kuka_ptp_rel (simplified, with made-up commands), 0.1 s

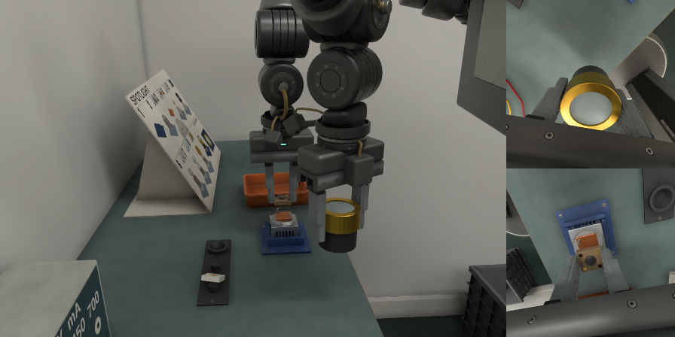R joints 105 9 -124 113 -56 3 92, 444 -98 91, -1 0 -100, 99 14 -1, 29. L joints 103 7 -109 131 -68 -2 156, 354 79 126, 0 -1 -100, -82 -58 0, 59. Torso joints 738. Base. Camera 400 617 414, 12 -93 -35, -99 -12 -3

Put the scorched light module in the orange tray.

R: PTP_REL {A1 1.18, A2 2.24, A3 -1.75, A4 1.04, A5 1.07, A6 0.04, A7 -1.74}
R: GRIP(0.0)
L: PTP_REL {A1 0.14, A2 0.07, A3 0.09, A4 0.14, A5 0.00, A6 0.10, A7 0.09}
L: GRIP(49.4)
SET_torso({t1 -1.0})
